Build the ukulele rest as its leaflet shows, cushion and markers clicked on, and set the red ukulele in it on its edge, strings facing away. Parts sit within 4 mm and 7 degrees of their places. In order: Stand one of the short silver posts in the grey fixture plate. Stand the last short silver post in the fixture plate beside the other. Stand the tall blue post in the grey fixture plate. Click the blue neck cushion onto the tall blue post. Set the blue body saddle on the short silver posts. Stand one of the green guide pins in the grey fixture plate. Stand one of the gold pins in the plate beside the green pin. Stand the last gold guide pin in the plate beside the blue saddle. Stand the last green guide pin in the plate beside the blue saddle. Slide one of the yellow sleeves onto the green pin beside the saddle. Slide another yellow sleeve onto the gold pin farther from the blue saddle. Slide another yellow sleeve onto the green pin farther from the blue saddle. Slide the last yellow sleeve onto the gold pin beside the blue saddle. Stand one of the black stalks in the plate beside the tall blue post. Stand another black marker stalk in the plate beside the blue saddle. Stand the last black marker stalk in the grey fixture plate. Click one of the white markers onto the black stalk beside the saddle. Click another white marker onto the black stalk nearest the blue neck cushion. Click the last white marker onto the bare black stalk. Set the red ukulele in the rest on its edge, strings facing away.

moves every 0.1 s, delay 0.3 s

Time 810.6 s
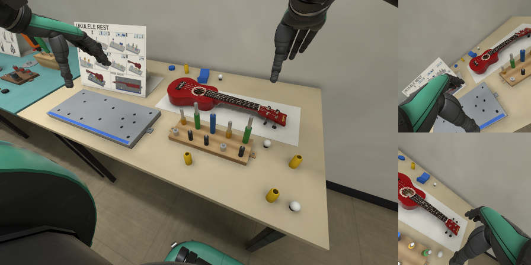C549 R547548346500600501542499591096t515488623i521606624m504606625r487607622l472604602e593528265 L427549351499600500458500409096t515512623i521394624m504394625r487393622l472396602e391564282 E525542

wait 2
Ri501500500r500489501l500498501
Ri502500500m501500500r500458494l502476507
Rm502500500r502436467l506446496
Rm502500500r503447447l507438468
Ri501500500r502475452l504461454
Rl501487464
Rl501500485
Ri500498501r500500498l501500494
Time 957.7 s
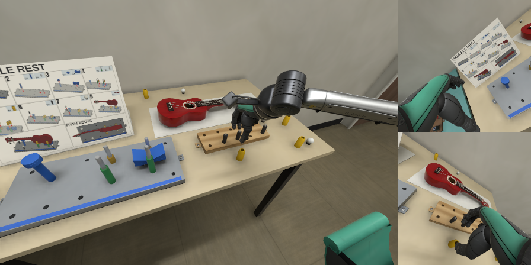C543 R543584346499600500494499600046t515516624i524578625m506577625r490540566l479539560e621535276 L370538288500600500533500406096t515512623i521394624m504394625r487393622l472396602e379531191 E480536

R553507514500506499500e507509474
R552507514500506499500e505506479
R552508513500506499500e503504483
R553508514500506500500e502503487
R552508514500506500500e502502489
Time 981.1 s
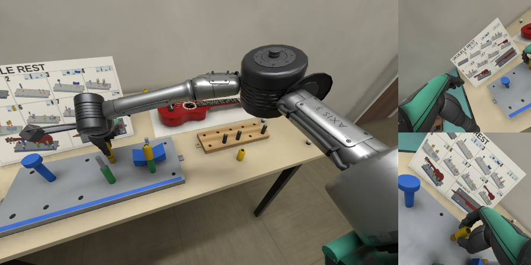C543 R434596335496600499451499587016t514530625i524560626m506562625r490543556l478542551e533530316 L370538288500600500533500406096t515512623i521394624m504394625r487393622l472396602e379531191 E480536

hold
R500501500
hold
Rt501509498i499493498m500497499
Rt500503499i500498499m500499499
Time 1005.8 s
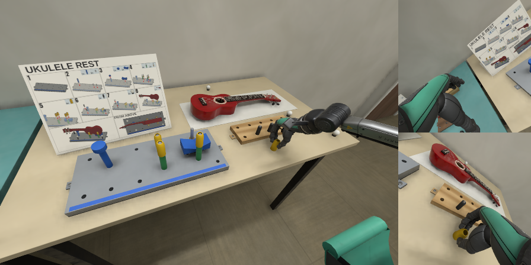C543 R582608358500600500483500599019t515527625i524560626m506562626r490540566l478539559e626539261 L370538288500600500533500406096t515512623i521394624m504394625r487393622l472396602e379531191 E480536

Rm500494498r500500497
Rt500509498r500500497l500500498
Rl500500498
R500498500r500500497l500500498
R496489500r500500497l501501498
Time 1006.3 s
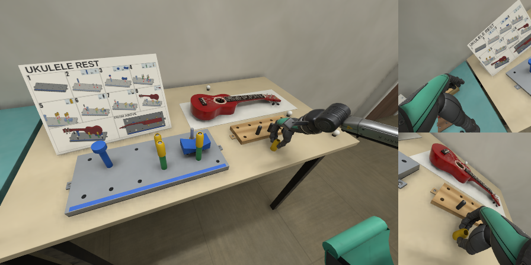C543 R582608358500600500483500599017t515529624i524561625m507562626r490540563l479540557e625539261 L370538288500600500533500406096t515512623i521394624m504394625r487393622l472396602e379531191 E480536

R489480500
R475476500r500501498l500501498
R461475499
R453478500
R451481500t500511497i499497499m499492497r499501498l500501499
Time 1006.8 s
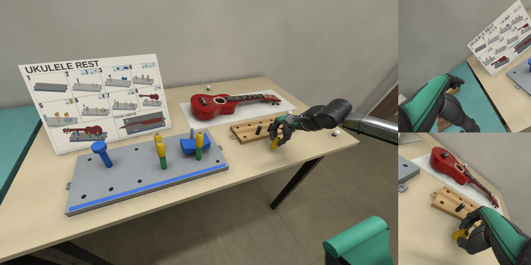C543 R578602358500600500483500599017t515529624i524559625m507562626r491540559l479541553e625539263 L370538288500600500533500406096t515512623i521394624m504394625r487393622l472396602e379531191 E480536

R450483499t500512497i499496499
R449484499t501513497l500501499
R449484499r500501499
R449484499t500512497e477486538
R449484500e474482537
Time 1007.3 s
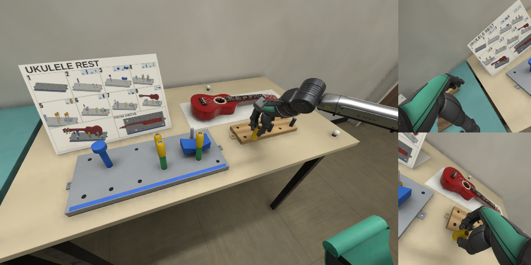C543 R552591358500600500483500599016t515529624i524559625m506562626r490542557l478542552e619535279 L370538288500600500533500406096t515512623i521394624m504394625r487393622l472396602e379531191 E480536

R450484500
R450485499t499510497r500501500
R449484499500500500500t499509498i500497499m500493497
R450488499t499508498i500498499
R454494499
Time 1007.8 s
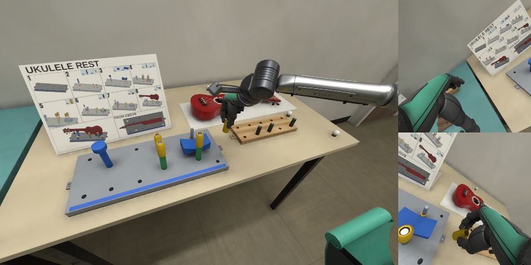C543 R524583358500600500483500599016t516530625i524559625m506562626r490542556l478542551e605527299 L370538288500600500533500406096t515512623i521394624m504394625r487393622l472396602e379531191 E480536

R466502499t500509498
R479509500
R491507500
hold
hold
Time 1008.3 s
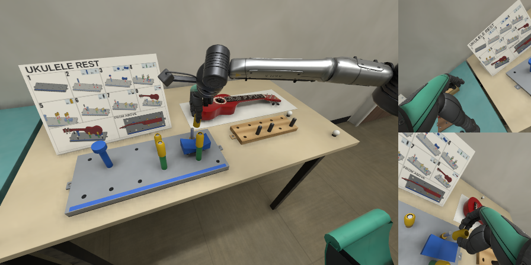C543 R501580358500600500483500599016t515529625i524559625m506562626r490543556l478542551e588524310 L370538288500600500533500406096t515512623i521394624m504394625r487393622l472396602e379531191 E480536

R501500500
hold
hold
hold
R501500500
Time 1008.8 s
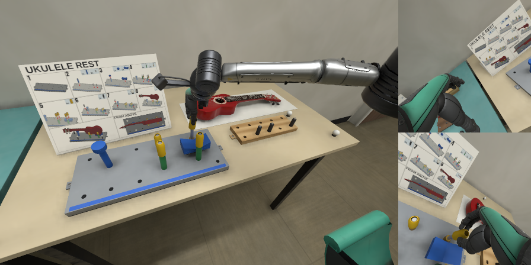C543 R500581358500600500483500599016t515529625i524559625m506562626r490543556l478542551e587524311 L370538288500600500533500406096t515512623i521394624m504394625r487393622l472396602e379531191 E480536

hold
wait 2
R499500500500500499500
R498500500500500496500
R497500501500500495500
R497500501500500495500
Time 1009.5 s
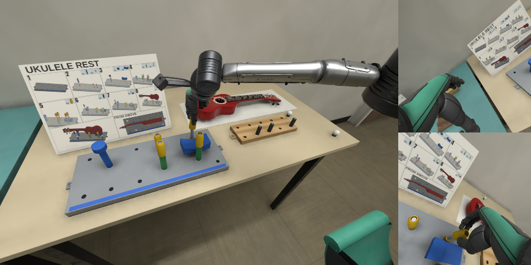C543 R500581358500600500483500599016t515529625i524559625m506562626r490543556l478542551e587524311 L370538288500600500533500406096t515512623i521394624m504394625r487393622l472396602e379531191 E480536

R498502501500500496500
R499503500
R500504500
R500505500
R500505500e500499500
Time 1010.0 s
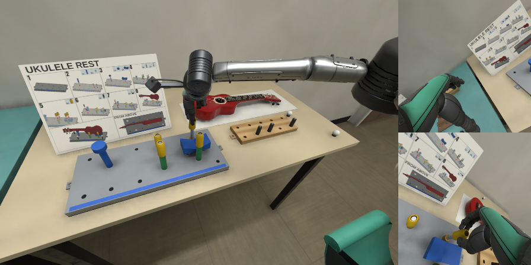C543 R499582359508600500483501599016t515529625i524559625m506562626r490543556l478542551e583524313 L370538288500600500533500406096t515512623i521394624m504394625r487393622l472396602e379531191 E480536

R500505500e499498500
R500505499
R500505499t499510497
R500505500
R500504500
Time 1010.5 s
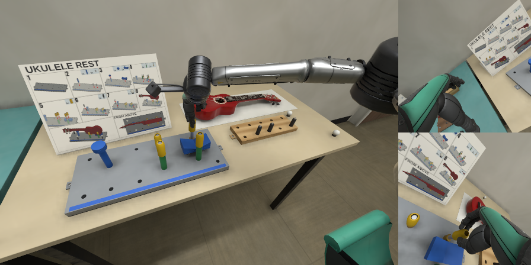C543 R499585359508600500483501599016t515529625i524559625m506562626r490543556l478542551e582524313 L370538288500600500533500406096t515512623i521394624m504394625r487393622l472396602e379531191 E480536

R500505500
R500505500
R500505500
R500505500
R501505500
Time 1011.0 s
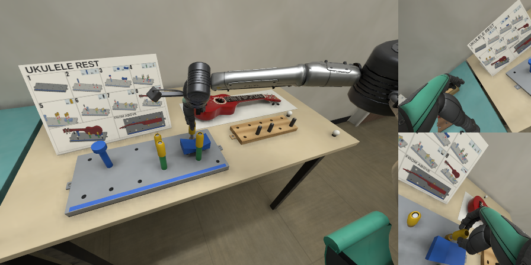C543 R499588359508600500483501599016t515529624i524559625m506562626r490543556l478542551e582525313 L370538288500600500533500406096t515512623i521394624m504394625r487393622l472396602e379531191 E480536

R501505499
R500505499
R500505500
R500504500
R500504500
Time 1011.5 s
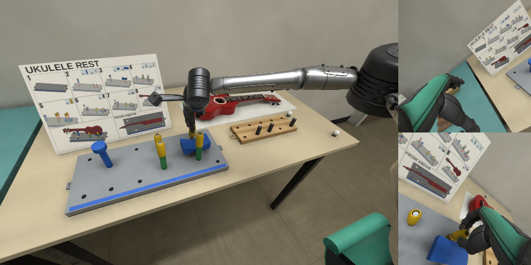C543 R499591358508600500483501599016t515529624i524559625m506562626r490543556l478542551e582526313 L370538288500600500533500406096t515512623i521394624m504394625r487393622l472396602e379531191 E480536

R500505500
R500505500
R500505499
R500505499
R500504500
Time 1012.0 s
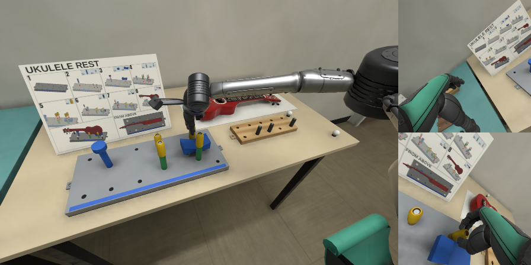C543 R499594359508600500483501599016t515529624i524559625m506562626r490543556l478542551e581527314 L370538288500600500533500406096t515512623i521394624m504394625r487393622l472396602e379531191 E480536

hold
Rt501511497m500493497
Rt501512497i499497500m500492497
Rt501513497
Rt500506499i500498500m500496499
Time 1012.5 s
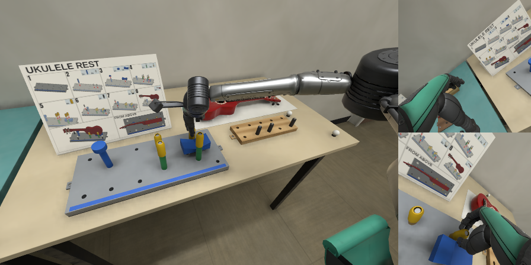C543 R499595359508600500483501599016t515529624i524559624m506562626r490543556l478542551e581528314 L369538288500600500533500406096t515512623i521394624m504394625r487393622l472396602e379531191 E480536

R501501500t499500500i500500499m499500500
R501500500t500499500i500501499m500501500
Rt500499500i500503500m500502500
R500494500t500498500i500503500m500502500
R501483500t500497500i500504501m500503500
R510477502t500493499i500509500m500508499r500498503l501498502
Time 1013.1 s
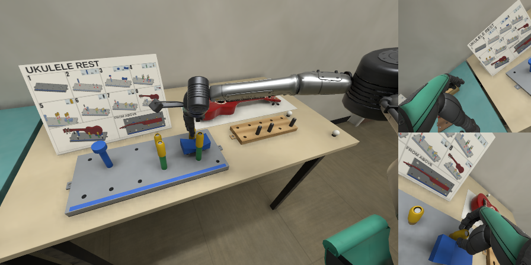C543 R499595359508600500483501599019t515527625i524559624m506563626r490543556l478542551e581528314 L370538288500600500533500406096t515512623i521394624m504394625r487393622l472396602e379531191 E480536

R526479506t500495499r500499503l500499503
R541486510499500501500t500498500i500507501r500498506l501498505
R549494512499500502500i500503500r500500504l500499504
R553500512500500502500r500499503
R554503512500500502500r500500502l500500502
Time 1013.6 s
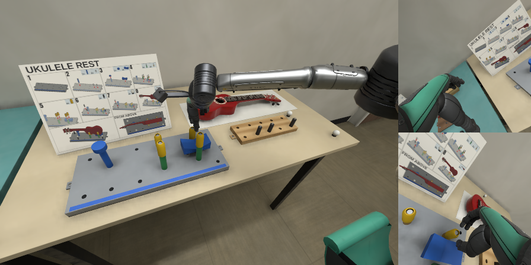C543 R507586360508600500483501599033t515521624i524569625m506571625r490542559l478541553e591526309 L370538288500600500533500406096t515512623i521394624m504394625r487393622l472396602e379531191 E480536

R554503513500500502500i500501500r500500502l500500502
R553503513500500502500r500500502
R553504513r500500502
R554504513500500501500l501500501
R553507512500500502500r500499501
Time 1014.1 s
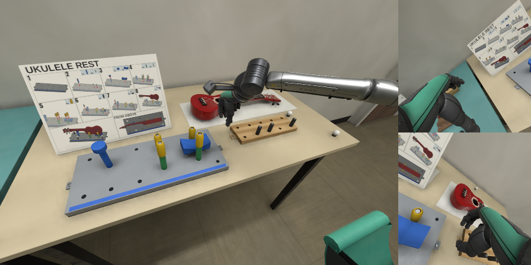C543 R535587367503600500483501599034t515522625i524571625m506572625r490541564l478540558e610531293 L369538288500600500533500406096t515512623i521394624m504394625r487393622l472396602e379531191 E480536

R550510511r500499501
R541514510500500501500
R526516507
R513514503
R505507500
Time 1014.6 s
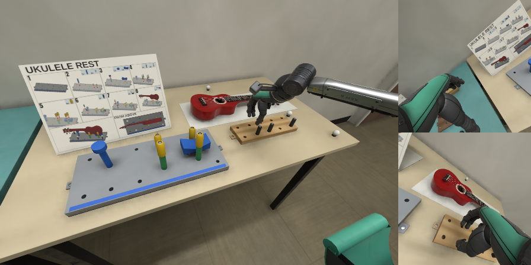C543 R563591373501600500483500599034t515522625i524571625m506572625r490540566l479540559e618535281 L369538288500600500533500406096t515512623i521394624m504394625r487393622l472396602e379531191 E480536

hold
hold
hold
hold
hold
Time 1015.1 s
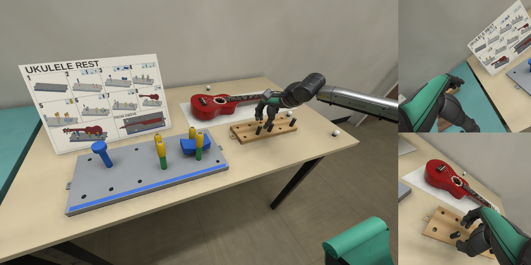C543 R569596374501600500483500599034t515522625i524571625m506572625r490540566l479540559e619536280 L370538288500600500533500406096t515512623i521394624m504394625r487393622l472396602e379531191 E480536

R499499500
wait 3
R500510501500500501500t500506500i500496500m500495500
R500520501
R501523500t500506500
R501519500t500505500i500496500m500495500
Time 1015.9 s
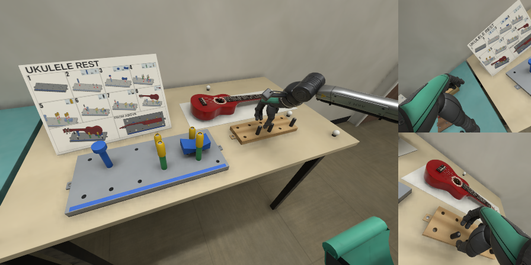C543 R568596375500600500483500599034t515522625i524571625m506572625r490540566l479540559e619536280 L370538288500600500533500406096t515512623i521394624m504394625r487393622l472396602e379531191 E480536

R500511500t500505500i500496500m500495500
Rt500504500m500495500
Rt500505500i500496500m500495500
Rt500505500i500496500m500495500
Rt500505500i500496500m500495500
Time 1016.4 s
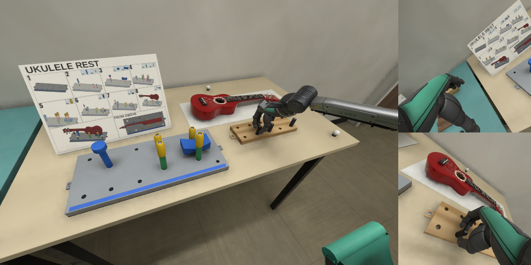C543 R569605375500600500483500599018t515531625i524565625m506563625r490540566l479540559e618536281 L370538288500600500533500406096t515512623i521394624m504394625r487393622l472396602e379531191 E480536

Rt500500499i500496501m500499500
Rt500500499i500496500
Ri500495500m500501499
Rt500504499i499498499m500498499
Rt501509498i499498499m500496499r500500499l500500499
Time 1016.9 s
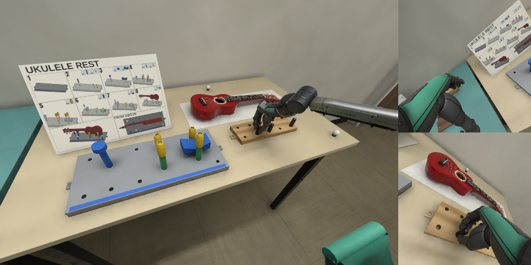C543 R569605375500600500483500599011t515534625i524560626m506559626r490540566l479540559e618537281 L369538288500600500533500406096t515512623i521394624m504394625r487393622l472396602e379531191 E480536

Ri499498499r500500497l500500497
Rt501509498i499497499m500496499
Ri499495499m499495498r500500497
Rt501509498r500500497l500500498
Ri499495498l501501498
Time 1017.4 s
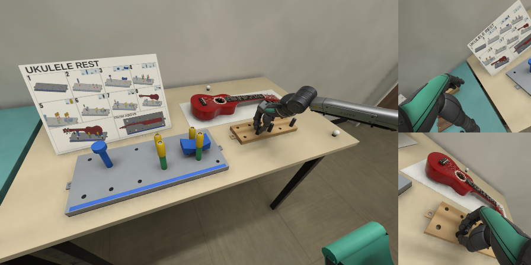C543 R569605375500600500483500599009t515535624i524559626m507559626r490540564l479540557e618537281 L369538288500600500533500406096t515512623i521394624m504394625r487393622l472396602e379531191 E480536

Rt501509497r500500497l501501498
Rr500500497l500501498
Rl500500498
Rt501509497r500501498l500500498
R500498500t501510497m500495498l500501498
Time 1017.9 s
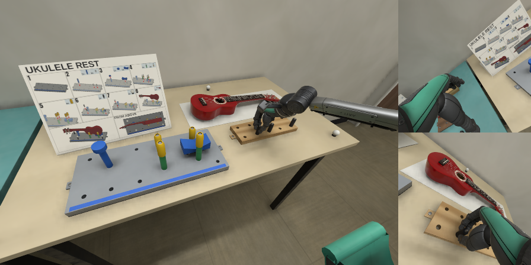C543 R569605375500600500483500599008t515535624i524559625m506558625r491540560l479541554e618537281 L370538288500600500533500406096t515512623i521394624m504394625r487393622l472396602e379531191 E480536

R500490500i499495498r499501498
R498481500r499501499
R488475499500499500500i499494498
R475474497500497500500r500502499
R461480496500495500500t501511497
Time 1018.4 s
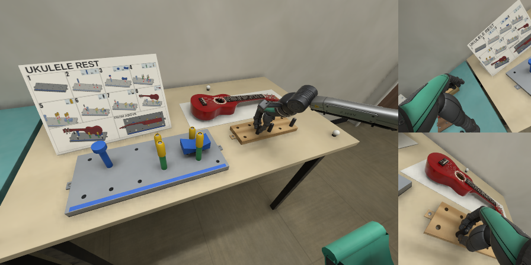C543 R568602375500600500483500599008t515535624i524559625m506558625r490541557l478542551e618536281 L369538288500600500533500406096t515512623i521394624m504394625r487393622l472396602e379531191 E480536

R452486496500494500500m500494497
R448491495500493500500
R447493495500492500500
R447494495500492500500e480493525
R448494495500492500500
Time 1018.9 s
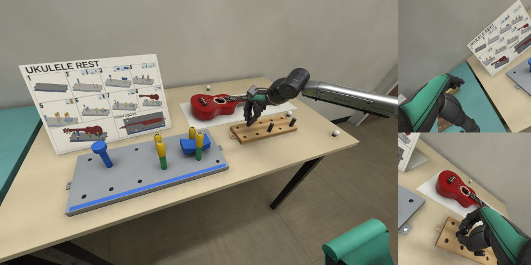C543 R547592373500600500474500597008t515536624i524558625m506558625r490543556l478542551e614534289 L370538288500600500533500406096t515512623i521394624m504394625r487393622l472396602e379531191 E480536

R448494494500492500500
R448495493500492501500
R448495492500491501500
R448494491500491500500
R448494490500491500500e467492520
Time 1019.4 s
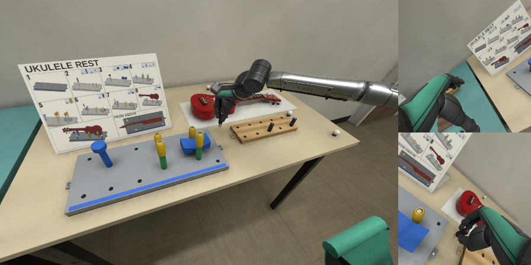C543 R521588370500600500461500592008t515535624i524558625m506558625r490543556l478542551e601531302 L370537288500600500533500406096t515512623i521394624m504394625r487393622l472396602e379531191 E480536

R449494489500490501500
R449494488501490501500
R450495486500491500500
R450494485500491500500t500511496
R450494484500490501500
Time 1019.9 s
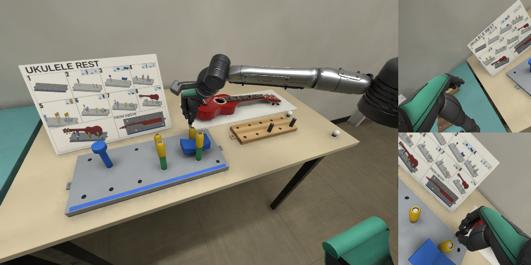C543 R490586365500600500444500583008t515535624i524558625m506558625r490543556l478542551e583529313 L369538288500600500533500406096t515512623i521394624m504394625r487393622l472396602e379531191 E480536

R450494483501490501500
R451494482501491501500
R451494481500492500500
R451494480500492500500
R451494479500491501500e459496499
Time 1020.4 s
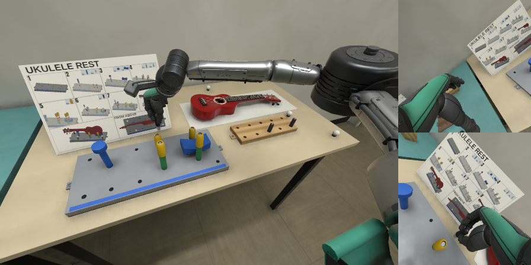C543 R465583357500600500431500572008t515535624i524558625m506558625r490543556l478542551e562528318 L369538288500600500533500406096t515512623i521394624m504394625r487393622l472396602e379531191 E480536

R452494479500492501500
R452495479501493501500
R453498479501493501500
R454506479500493501500
R458516481500494500500
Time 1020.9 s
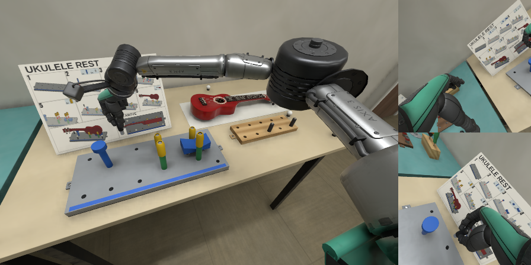C543 R438580346500600499421501561008t515535624i524558625m506558625r490543556l478542551e539527317 L370538288500600500533500406096t515512623i521394624m504394625r487393622l472396602e379531191 E480536

R469530486501495500500
R481539492501497501500e482525492
R492536497e492528496
R499526500500499501500e498524498
R501514500e501514499
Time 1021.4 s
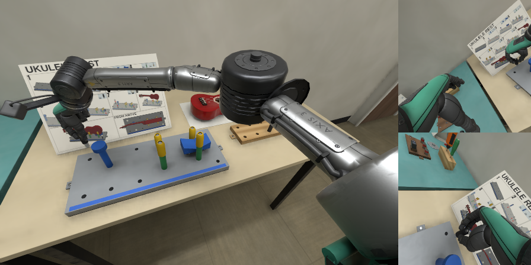C543 R417589337501600500414501551008t515535624i524558625m506558625r490543556l478542551e521535311 L370538288500600500533500406096t515512623i521394624m504394625r487393622l472396602e379531191 E480536

hold
hold
hold
hold
hold
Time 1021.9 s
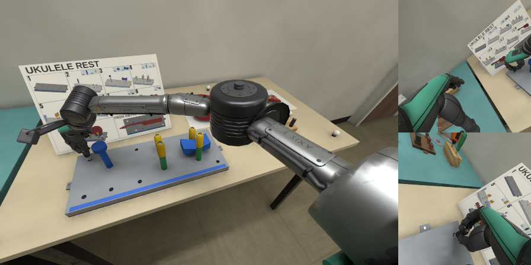C543 R415599336500600500414500550008t515535624i524558625m506558625r490543556l478542551e520542311 L369538288500600500533500406096t515512623i521394624m504394625r487393622l472396602e379531191 E480536

R501499501
hold
hold
hold
R500500499
R499501499501500502500
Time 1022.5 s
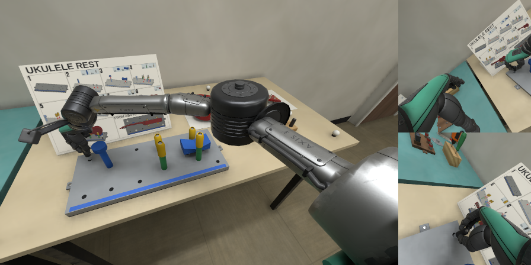C543 R416599337500600500414500550008t515535624i524558625m506558625r490543556l478542551e521542311 L369538288500600500533500406096t515512623i521394624m504394625r487393622l472396602e379531191 E480536

R499502499502500502500
R500504499
R500505499
R500505500
R500505500
R500505500
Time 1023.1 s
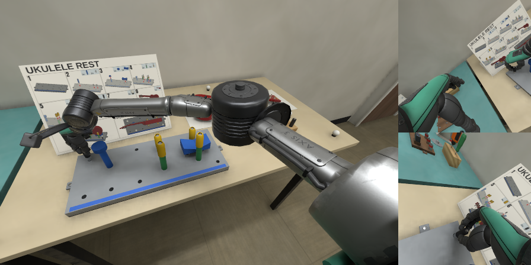C543 R415601336498600502414498550008t515535624i524558625m506558625r490543556l478542551e521543311 L369538288500600500533500406096t515512623i521394624m504394625r487393622l472396602e379531191 E480536

R500505499
R500505499t499510497i499495499m500493497
R500505500
R500505500e500507499
R501504500e501508500
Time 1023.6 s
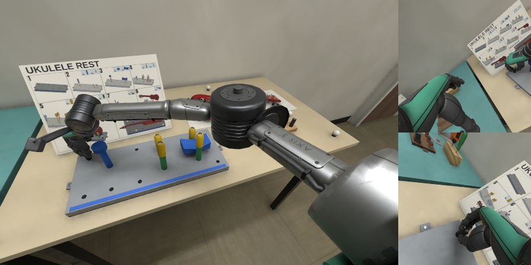C543 R415604336498600501414498550008t515535624i524558625m506558625r490543556l478542551e521544311 L369538288500600500533500406096t515512623i521394624m504394625r487393622l472396602e379531191 E480536

hold
R500500500
hold
hold
Rt501511497
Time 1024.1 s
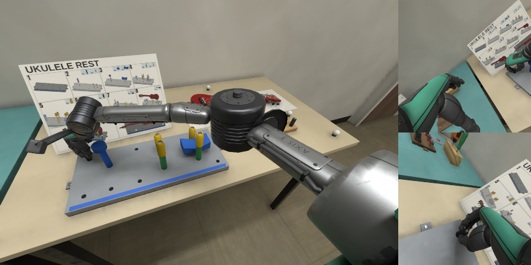C543 R415604336498600502414497550008t514535624i524558626m506558625r490543556l478542551e521546310 L370538288500600500533500406096t515512623i521394624m504394625r487393622l472396602e379531191 E480536

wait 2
R501499500t501508498i499497499m500495498
Rt500502499i500499499m500499499
Rt500499500i500501500m500501500
R500497500t500499500i500501500m500501500
R500488500t500498500i500502500m500502500
R500478500t500498500i500503500m500503500
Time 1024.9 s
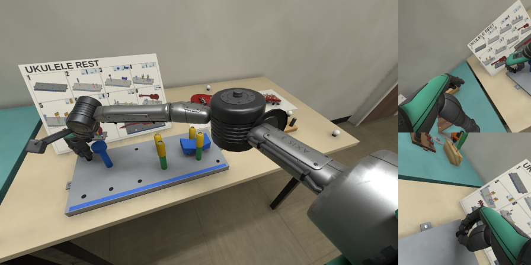C543 R415604336498600501414498550009t514534624i524558625m506558625r490543556l478542551e521546310 L370538288500600500533500406096t515512623i521394624m504394625r487393622l472396602e379531191 E480536

R501468500t500494500i500507500m500507500r500499502l500499501
R504460501500501500500t501490500i500511500m500511500
R514456504500503500500r500498506l500498505
R526459507500505500500r500499504l500499504
R539471510499506500500
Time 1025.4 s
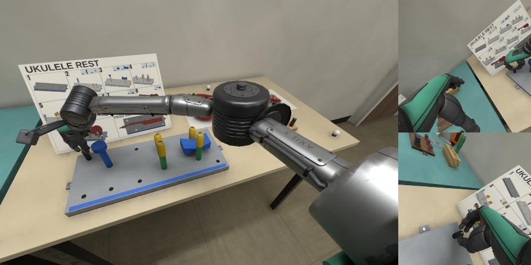C543 R415593336498600502414497551019t514530625i524564626m506564625r490542557l478541552e522539312 L370538288500600500533500406096t515512623i521394624m504394625r487393622l472396602e379531191 E480536

R548485513499507499500r500500502l501499503
R552496514499508499500r500500502l501499503
R553502514499508499500
R554504514499509499500r500500502l500500502
R553505514499509499500r500500502
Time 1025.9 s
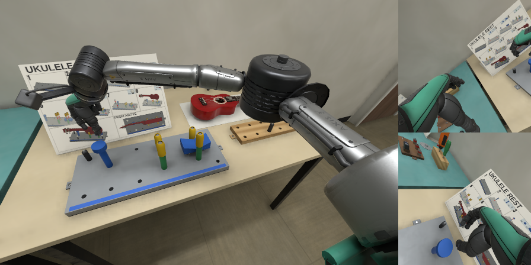C543 R437578342498600502421497561034t515522624i524571625m506571625r490541563l479539558e542532318 L370538288500600500533500406096t515512623i521394624m504394625r487393622l472396602e379531191 E480536

R553505514499510499500
R553505513499510499500r500500502
R553505513500510499500
R553505514500510499500
R553504514499510499500
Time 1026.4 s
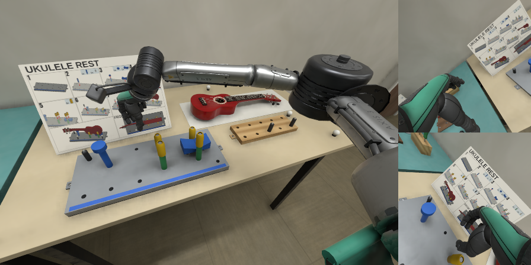C543 R462580348498600501431498573034t515522624i524571625m506571625r490541565l478539559e568533318 L370538288500600500533500406096t515512623i521394624m504394625r487393622l472396602e379531191 E480536

R552504514499511499500
R552504514499511499500
R552504514499511500500
R552503513500511500500
R552503513500511499500e530498478
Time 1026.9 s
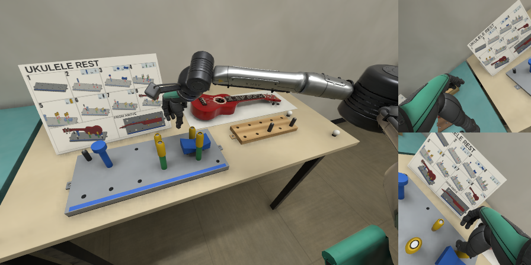C543 R491582356499600501447498585034t515522624i524571625m506571625r490541566l478539560e590534310 L370538288500600500533500406096t515512623i521394624m504394625r487393622l472396602e379531191 E480536

R552504514499510499500
R551503514499510499500
R552504513500510499500
R552503514500510500500
R552504514500510500500
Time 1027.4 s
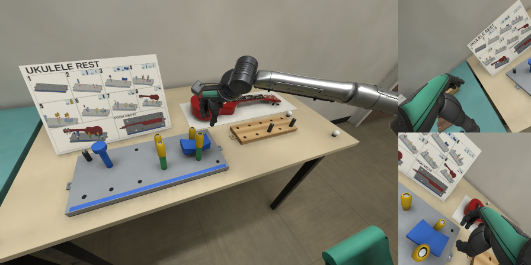C543 R520585363499600500465499594034t515522624i524571625m506571625r490541566l478539560e606535298 L369538288500600500533500406096t515512623i521394624m504394625r487393622l472396602e379531191 E480536

R552503514500510499500
R551503514500509499500
R551504514500509500500
R552504513500508500500 L500500500
R552504513500508500500
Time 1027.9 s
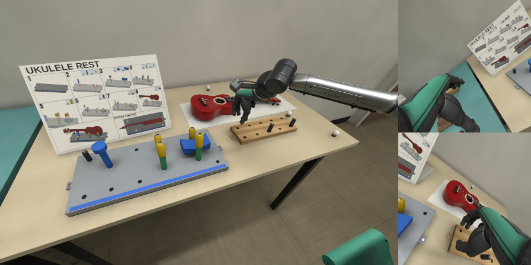C543 R548586371499600501483499599034t515522624i524571625m506571625r490541566l478539560e615536286 L369538288500600500533500406096t515512623i521394624m504394625r487393622l472396602e379531191 E480536

R550508513500507500500
R545512512500506499500
R532515509500504499500
R518516505500503500500
R508510502
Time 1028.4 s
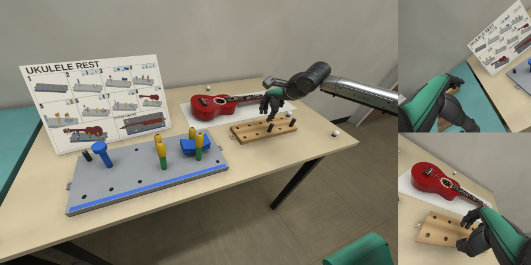C543 R576590378499600500497500600034t515522624i524571625m506571625r490541566l478539560e620536279 L369538288500600500533500406096t515512623i521394624m504394625r487393622l472396602e379531191 E480536

hold
hold
hold
hold
R499511500t500503500i500497500m500498500
